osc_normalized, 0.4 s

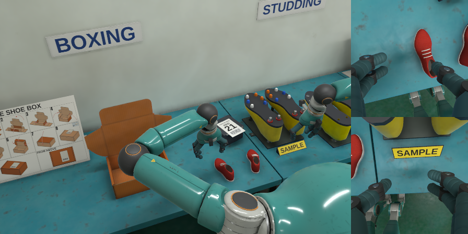R 437 -250 139, 25 0 -97, -1 -100 0, 55, tips 0 -37 145, 12 35 147, -12 36 147. L 497 121 127, 20 -15 -97, -24 -96 10, 67, tips 0 43 146, 12 -42 147, -12 -42 146. Base. Camera -301 485 949, 77 -22 -59, -32 -95 -6

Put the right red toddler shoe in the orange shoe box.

[0.000, 0.000, 0.000, 0.000, 0.000, 0.000, 0.13, 0.000, 0.000, 0.000, 0.000, 0.000, 0.000, 0.000, 0.000, 0.000, -0.126, -0.703, -0.085, -0.081, -0.060, -0.154, -0.08, 0.000, 0.000, 0.000, 0.000, 0.000, 0.000, 0.000, 0.000, 0.000, 0.000, 0.000, 0.000]
